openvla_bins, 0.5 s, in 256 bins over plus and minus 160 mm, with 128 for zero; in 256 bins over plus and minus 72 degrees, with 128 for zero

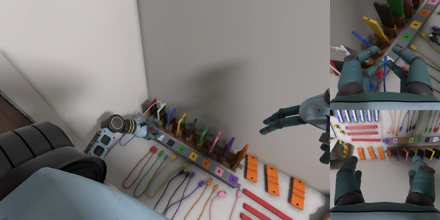R 320 70 386, 0 63 77, -82 -44 36, 112, tips 19 -66 131, 19 66 131, -19 66 131, -19 -66 131. L -37 91 731, 71 17 68, 9 94 -33, 29, tips 19 23 132, 19 -22 131, -19 -8 130, -19 11 131. Base. Camera 771, 0 -63 -78

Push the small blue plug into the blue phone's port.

128 128 128 128 128 128 255 128 128 128 128 128 128 128 128 128 128 128 128 172 67 80 164 119 162 66 128 128 128 128 128 128 128 128 128 128 128 128 128 128 128
